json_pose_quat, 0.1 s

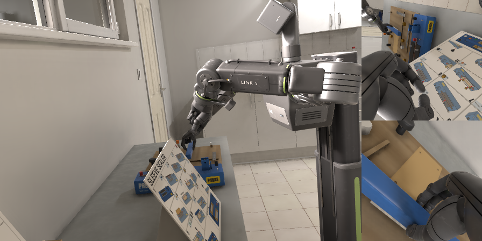R 421 -541 48, 0 0 -100, 99 -17 0, 20, tips 13 22 104, 20 55 105, 5 55 105, -8 33 51, -18 33 46. L 474 268 308, 57 -2 -82, 33 92 21, 0, tips 15 -31 90, 16 -48 92, 5 -37 63, -9 -34 56, -18 -33 50. Base. Camera 572 1226 535, -7 -98 -18, -99 9 -13
{"right": {"position": [0.421, -0.541, 0.048], "rotation": [0.001, 0.765, 0.644, 0.000], "gripper": 0.020, "thumb": [0.013, 0.022, 0.104], "index": [0.020, 0.055, 0.105], "middle": [0.005, 0.055, 0.105], "ring": [-0.008, 0.033, 0.051], "little": [-0.018, 0.033, 0.046]}, "left": {"position": [0.474, 0.268, 0.308], "rotation": [0.296, 0.195, 0.934, 0.051], "gripper": 0.000, "thumb": [0.015, -0.031, 0.090], "index": [0.016, -0.048, 0.092], "middle": [0.005, -0.037, 0.063], "ring": [-0.009, -0.034, 0.056], "little": [-0.018, -0.033, 0.050]}, "base": [0.000, 0.000, 0.000]}

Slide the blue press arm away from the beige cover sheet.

{"right": {"position": [0.402, -0.557, 0.053], "rotation": [0.001, 0.765, 0.643, 0.000], "gripper": 0.006, "thumb": [0.016, 0.049, 0.094], "index": [0.018, 0.042, 0.101], "middle": [0.004, 0.043, 0.100], "ring": [-0.008, 0.034, 0.050], "little": [-0.017, 0.034, 0.044]}, "left": {"position": [0.474, 0.268, 0.309], "gripper": 0.001, "thumb": [0.014, -0.031, 0.090], "index": [0.015, -0.048, 0.092], "ring": [-0.008, -0.034, 0.055]}}
